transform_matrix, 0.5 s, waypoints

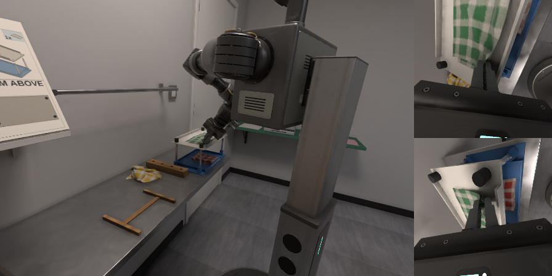R 531 -248 173, 49 33 -81, -76 -29 -58, 9. L 453 -36 172, 58 7 -81, -77 -29 -58, 3. Base. Camera -286 701 487, 67 -69 -28, -70 -71 7
right matrix: 0.424 -0.762 0.489 0.531 -0.899 -0.289 0.329 -0.248 -0.110 -0.579 -0.808 0.173; gripper: 0.009
left matrix: 0.270 -0.766 0.583 0.453 -0.956 -0.287 0.066 -0.036 0.117 -0.575 -0.810 0.172; gripper: 0.003
base: 0.000 0.000 0.000

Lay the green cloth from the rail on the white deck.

right matrix: 0.425 -0.759 0.493 0.532 -0.899 -0.289 0.329 -0.247 -0.108 -0.583 -0.805 0.173; gripper: 0.006
left matrix: 0.270 -0.763 0.588 0.453 -0.956 -0.285 0.069 -0.036 0.114 -0.581 -0.806 0.172; gripper: 0.004
